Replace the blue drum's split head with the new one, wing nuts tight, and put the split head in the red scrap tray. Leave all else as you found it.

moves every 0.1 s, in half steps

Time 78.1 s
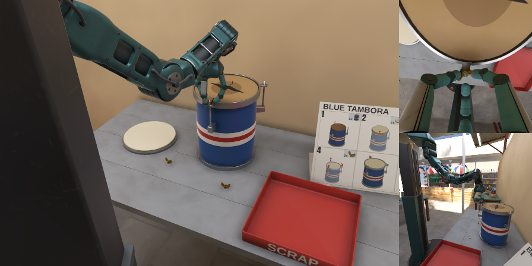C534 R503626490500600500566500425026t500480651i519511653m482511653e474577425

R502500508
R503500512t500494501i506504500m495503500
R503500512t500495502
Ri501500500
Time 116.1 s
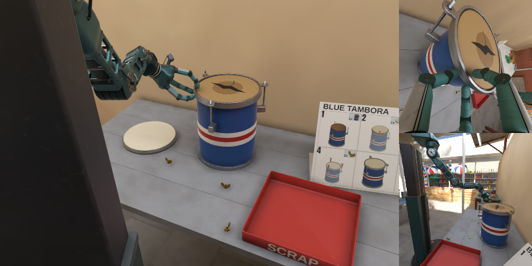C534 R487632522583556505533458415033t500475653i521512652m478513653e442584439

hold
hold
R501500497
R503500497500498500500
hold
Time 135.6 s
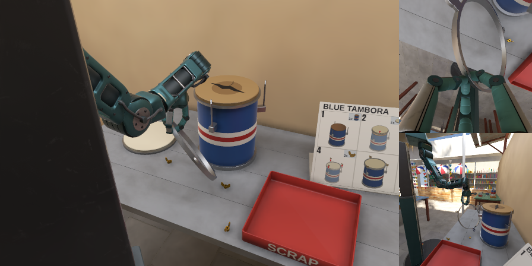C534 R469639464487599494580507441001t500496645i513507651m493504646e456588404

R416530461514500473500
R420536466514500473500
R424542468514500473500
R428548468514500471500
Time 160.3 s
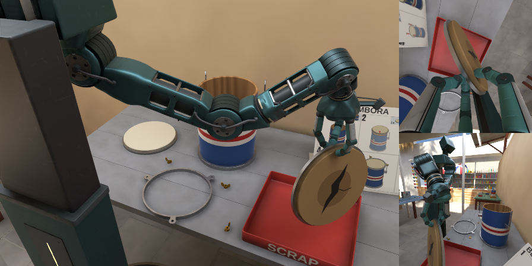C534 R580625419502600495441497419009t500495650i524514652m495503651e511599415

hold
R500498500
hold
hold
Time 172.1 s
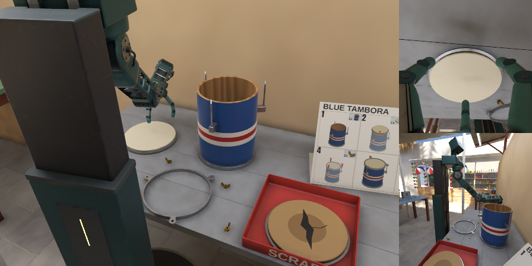C534 R442688575493598482562490422130t500427652i563536652m436537653e447626505

hold
R503490489
hold
hold
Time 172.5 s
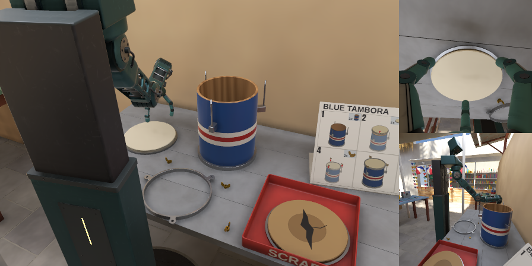C534 R441686574494598484563491423130t500427652i563536652m436537653e446627506

hold
hold
hold
hold
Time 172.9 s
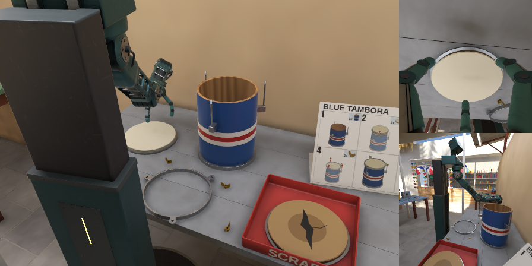C534 R441687575494598483563491423130t500427652i563536652m436537653e446627506

hold
hold
hold
hold
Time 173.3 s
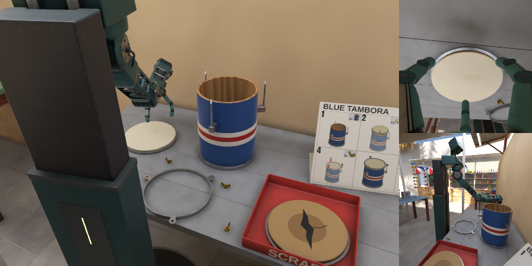C534 R441687575494598483563491423130t500427652i563536652m436537653e446627506

hold
hold
R508520505
R512540509500502500500
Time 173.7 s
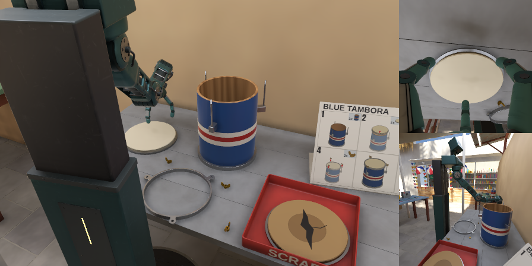C534 R441690576494598483563491423130t500427652i563536652m436537653e447626506

R511552507
R507556503
R503544501
R500526500
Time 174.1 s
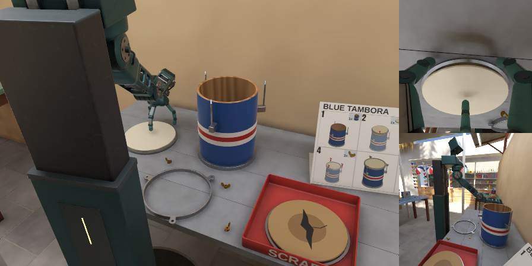C534 R443699576493598483563491423130t500427652i563536652m436537653e448622510

R501510502
hold
R500500500
hold
R499500498
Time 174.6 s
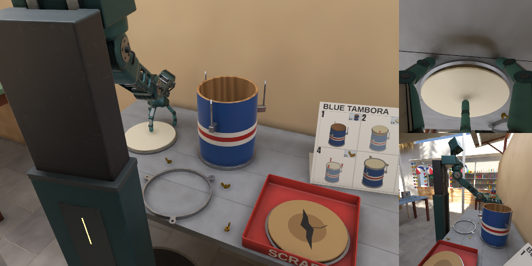C534 R443700577494598483563491423130t500427652i563536652m436537653e448622510

R495500492
R492502484
R491502478
R489500474
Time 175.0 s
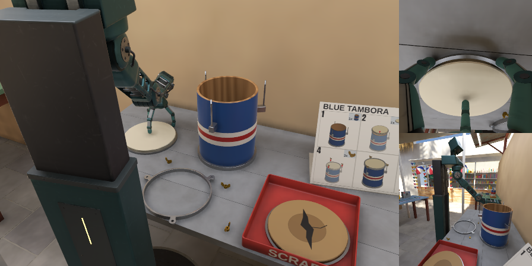C534 R441701573494598484563491423130t500427652i563537652m436537653e447626506

R483500461
R473500446
R467500431i500500501
R462502424
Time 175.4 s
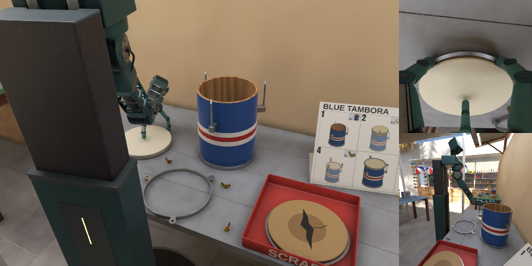C534 R435700561494599484563491422131t500427652i564537652m436537653e443637493

R460502421
R460502421t500500501
R461502423i498499501
R460502424
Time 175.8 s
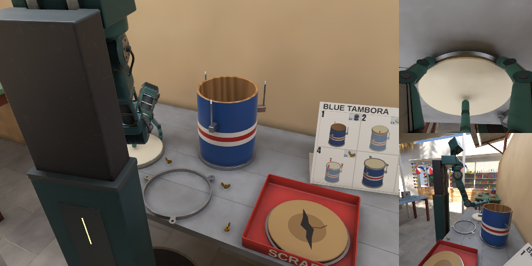C534 R427700545494599484563492422131t500426653i564537653m436537653e440645476

R459504422
R460504421t500501500i498499500
R460504421t500503501i496498501m504498501
R461504423t500507501i492495502m509495502
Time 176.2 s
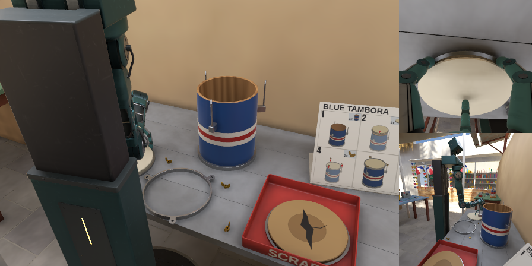C534 R420700530494599484563492422131t500426653i564537653m437536653e437650460

R461502423t500511501i487493502m513493502
R460504421t500509501i489494502m509495501
R459504422i493496501m504498500
R461504423t500502500i498499500m499500499
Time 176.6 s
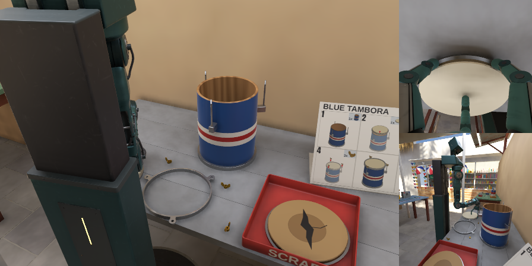C534 R412700514494599484563491422111t500433654i556533654m448530654e438651445

R466504434i500500499m498501499
R472504444t500501499
R480504461t500502499i498499499
R487502475m500500499
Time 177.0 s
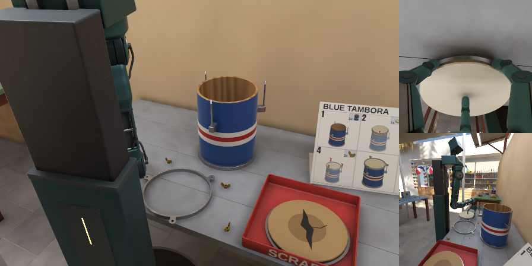C534 R406700502494598484563491423113t500435653i557533653m446531654e442650436

Rt500502500
R496502498t500502500
hold
hold
R503494505
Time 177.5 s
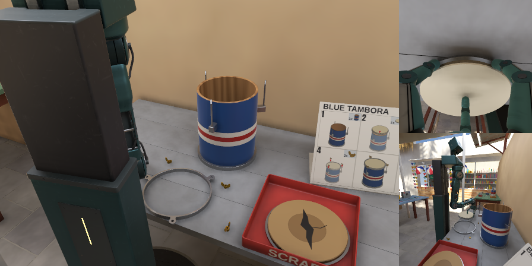C534 R405700501494598484563491423111t500436653i556533653m447531653e442650435

R506484513
R503462512t500493500i506504500m491505500
R501448506t500495500i504502500m494504500
R501454502t500491500i507504500m491505500
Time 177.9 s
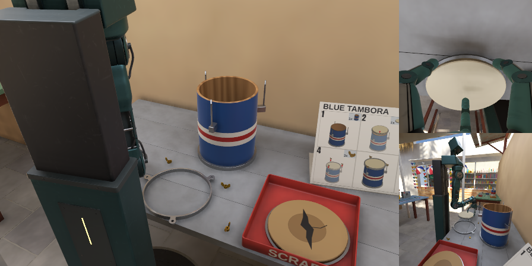C534 R406693503493598483563491423120t500432653i559534653m441534653e441650438

R500470500t500495500
R500486500
R500496500
hold
hold
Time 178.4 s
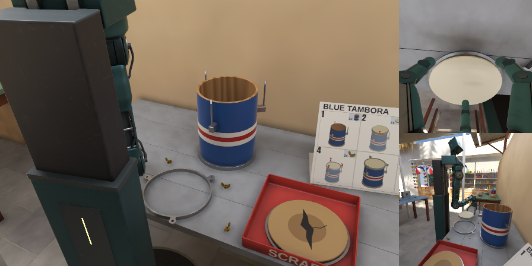C534 R406689502493598483563491423130t500427653i563536653m437537653e441650439

B499500500
B495500498
B486500495
B475500494
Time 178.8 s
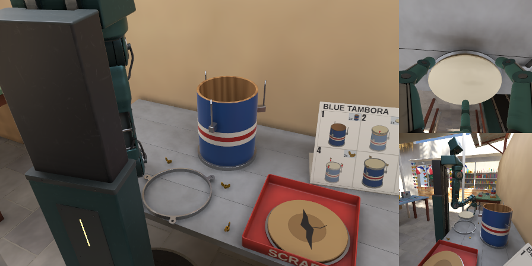C534 R407689501493598483561491421130t500427653i563536653m436537653e440650436

B464500495
B455500494
B447500490
B441500488
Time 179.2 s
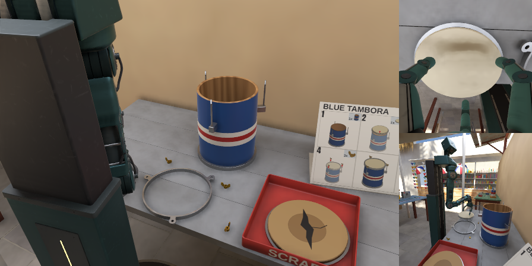C534 R404689484492598484558491419130t500427653i563536653m436537653e435650418

B437500485
B434500482
B432500481
B432500480
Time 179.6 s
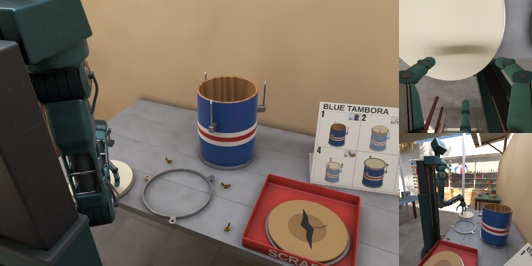C534 R399689459491598484553491416130t500427653i563536653m436537653e427650391

B434500479
B437500479
B442499481
B450499482
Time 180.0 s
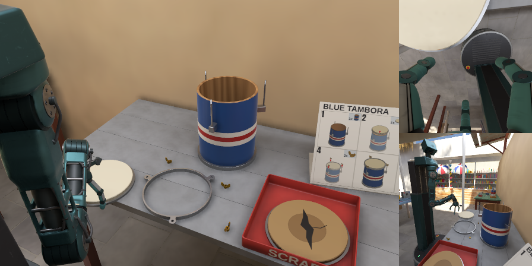C534 R393689434491598485548491413130t500427653i563536653m436537653e417650365

B457499483
B467499485
B476499489
B487499492
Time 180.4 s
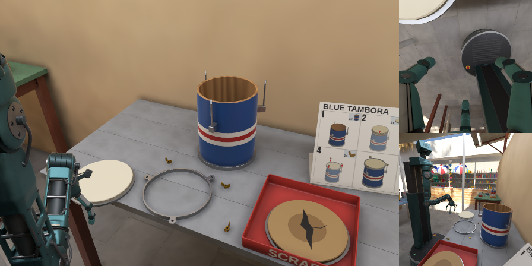C534 R389689421490598485545491411130t500427653i563536653m436537653e411650351

hold
hold
hold
hold
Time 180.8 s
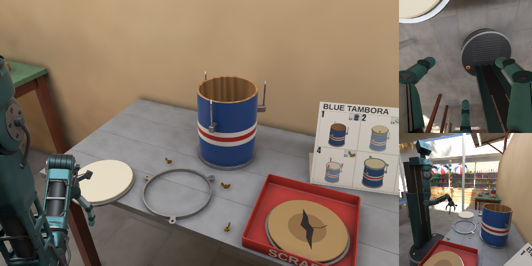C534 R390689421490598485544491411130t500427653i563536653m436537653e410650350

hold
R497500506506492492500t500503500i499499500m501500500 B500500500
R496502516513482482500t500509500i494497500m506497500
R491504525520472472500t500512500i491495500m509495500
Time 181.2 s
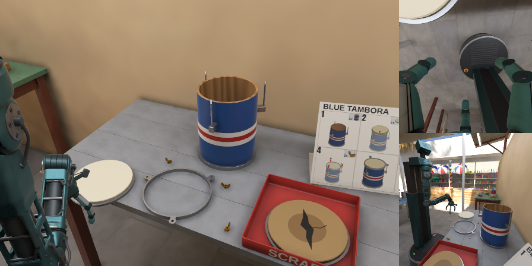C534 R390689421495599488548492412128t500428653i562536653m437536653e411650351

R487506530526466464500i491495500m509495500
R483506528529462461500t500506500i491495500m509495500
R481506524530460462500i491495500m509495500
R484508521530462462500t500504500i490494500m509495500
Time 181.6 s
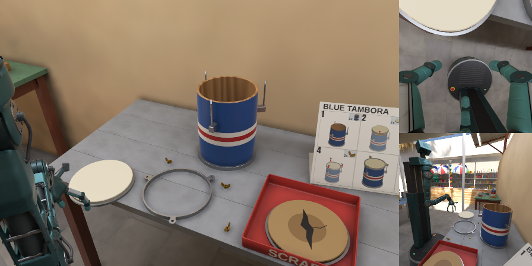C534 R387691429525596512569492428101t500440653i550529653m449529653e413650351

R486510520530462462500t500506500i490494500m510494500
R488512520529462461500t500508500i490494500m510494500
R491514520529462461500t500508500i490494500m510494500
R491514523532462461500t500507500i490494500m510494500
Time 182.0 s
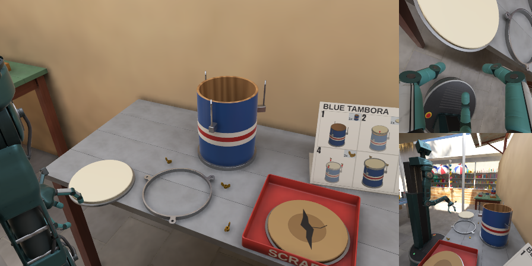C534 R385693434543580542583483447078t500448653i538522653m461523653e417650350

R491514525530462462500t500510500i495497500m505497500
R491514528529462461500t500512500i496498500m505497500
R490514530529464461500t500501499i497499499m503499499
R487512530526466464500t500509498i486492496m515491496
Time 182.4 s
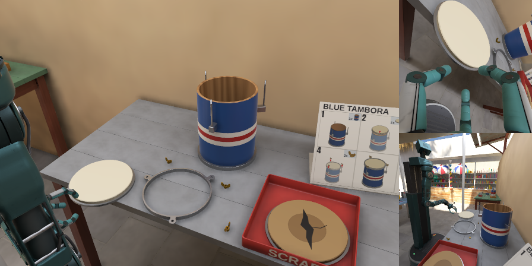C534 R383695441548553570588467465061t500459653i532519653m467519653e419650350

R487510527520470469500t500503500i499500500m501499500
R488508523516478476500
R490506515511484483500t500501501
hold
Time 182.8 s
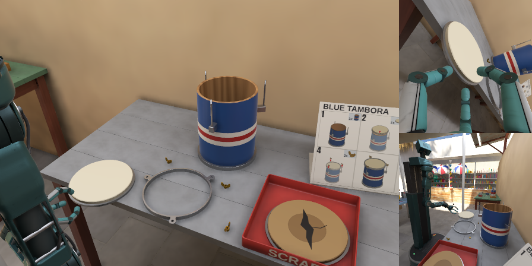C534 R380696446543535583585454476055t500463652i530518653m470517653e418650351

hold
R500500500500500500500
hold
hold
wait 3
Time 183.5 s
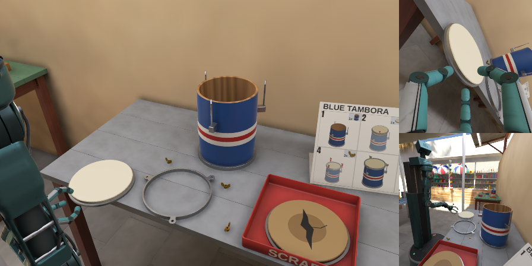C534 R380696446542534584585453476056t500464653i531518653m469518653e418650351

R500518500
R501536501
R508544514500498500500
R514540528
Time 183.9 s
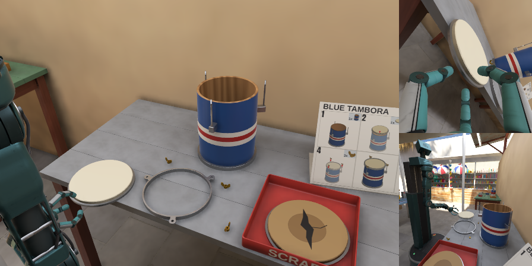C534 R381703448542534584585453477056t500464653i531518653m469518653e416650352

R517526534
R514510531
R512502524
R510500516
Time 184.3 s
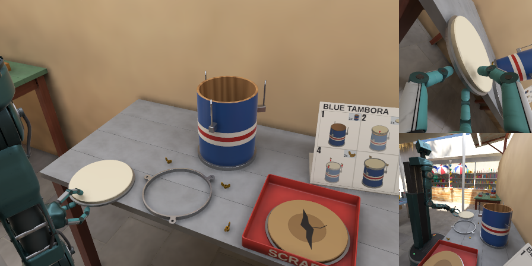C534 R384705454542534584585453477056t500464653i531518653m469518653e413651355

R504500507
hold
hold
R500500500t500505500i495497500m505497500
hold
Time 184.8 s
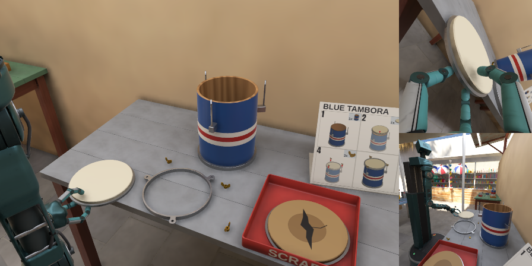C534 R384706455542534584585453477051t500466653i529517653m471517653e413651355

Rt500505500i495497500m505497500
Rt500505500i495497500m505497500
Rt500505500i495497500m505497500
Rt500505500i495497500m505497500
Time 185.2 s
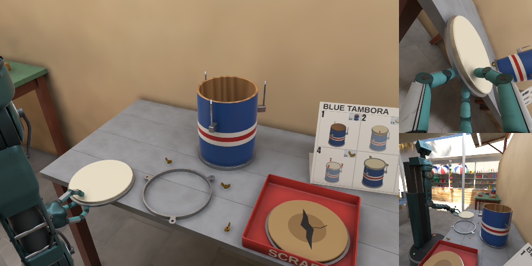C534 R384706455542534584585453477037t500473652i523513653m477513653e413651355

Rt500505500i495497500m505497500
Rt500505500i495497500m505497500
Rt500505500i500500499m505497500
Rt500506500i500500499m506497499
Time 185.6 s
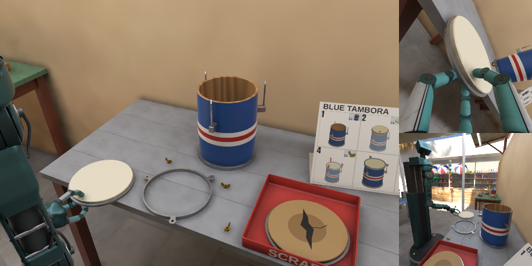C534 R384706455542534584585453477030t500477653i522513653m481511653e413651355

Rt500506499m506496499
Rt500506499m506497499
Rt500506499m505497499
Rt500506500m506497500
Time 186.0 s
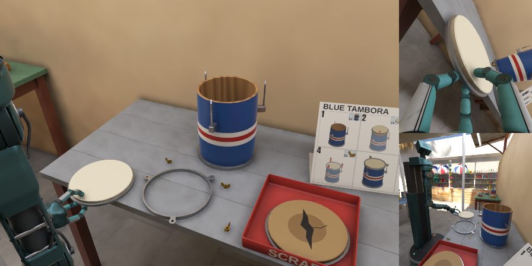C534 R384706455542534584585453477025t500482653i524514653m486508653e413651355

Rt500505500
Rt500506499i498499499m506497499
Rt500507499m507496499
Rt500507499i498499499m507496499
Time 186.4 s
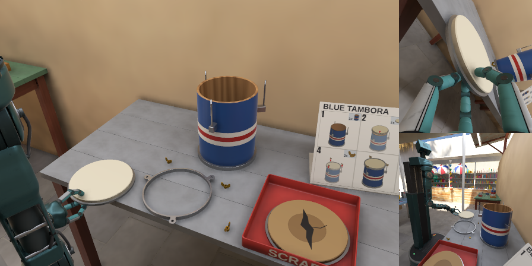C534 R384706455542534584585453477019t500488653i526515653m491505654e413651355

Rt500506499i498499499m506496499
Rt500507499
Rt500508496i488493496m511494493
Rt500520486i471483484m526485478
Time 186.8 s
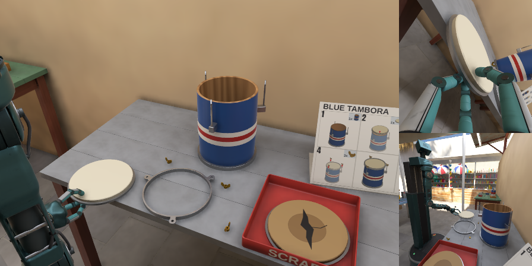C534 R384706455542534584585453477014t500492653i526515653m494503653e413651355

Rt500531476i458476470m538478461
R500500500t500532474i456474466m539478457
hold
hold
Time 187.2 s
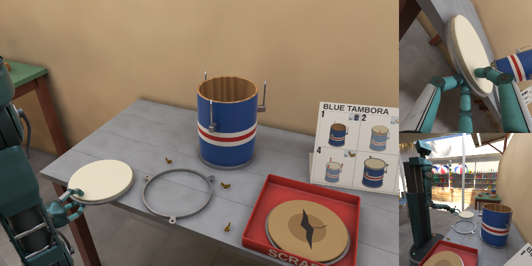C534 R384705455542533585585453477010t500493651i524514652m496502652e413651355

hold
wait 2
R499504499
R499506499
R499504499
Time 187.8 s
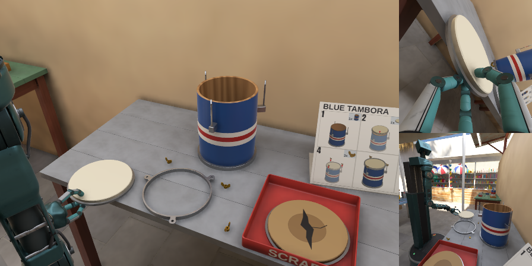C534 R384706455542533585585453476010t500493651i524514652m496502652e413651355

hold
hold
R501490501
R501476504496500501500
R503458509
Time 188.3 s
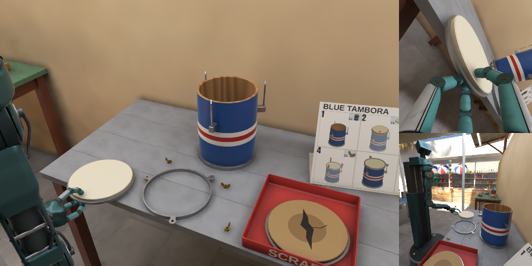C534 R385703455542533585585453477010t500494651i524514652m496502652e413651354

R504446513
R507438516
R510434518i459476468
R512428524
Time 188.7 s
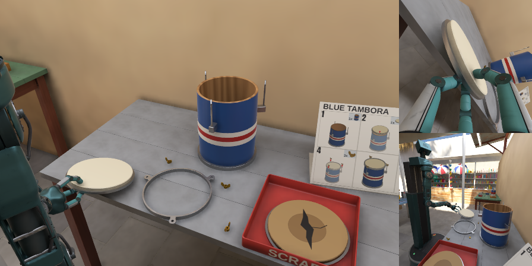C534 R386692458541534584585453477007t500494651i521512651m496502651e414650352

R515424533t500531476
R518422538i463479470
R521426544m537479459
R522428548499500501500i466480471
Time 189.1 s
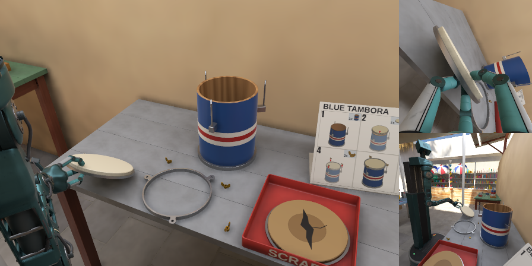C534 R390674466541534584585453477003t500494651i515509649m496502651e411651355

R524428550i467481473
R519424540m538478458
R514418526t500531476i469482473
R507420513
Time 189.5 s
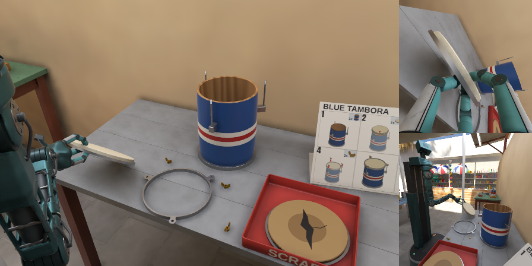C534 R394660474541535584586453478001t500494651i513508649m496502651e408651364

R501430504
R500446500
R500462500
R501480501
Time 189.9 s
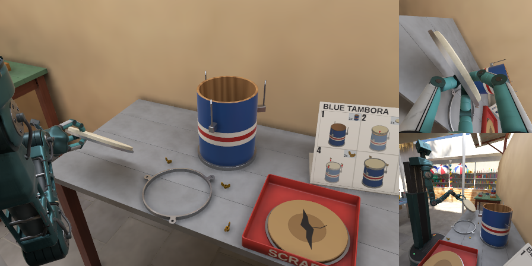C534 R394647475541535584586453478001t500494651i513508649m496502651e406650369

hold
hold
hold
hold
hold
R500498500
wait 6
